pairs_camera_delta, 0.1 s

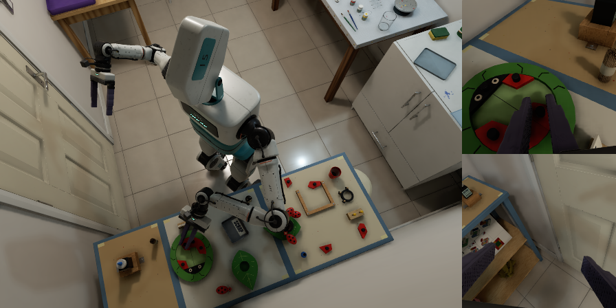R -590 -207 1301, -18 93 33, -75 -35 56, 128. L -203 393 1248, -38 86 35, -86 -46 21, 21. Base. Camera 1339, -3 -38 -92

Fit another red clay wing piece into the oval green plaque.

R: position x=+0 y=+0 z=+0 | L: position x=+11 y=-5 z=-22 rotation rx=-0.1 ry=-1.2 rz=-2.7 | base forward=+0 left=+0 turn_left=+0.0
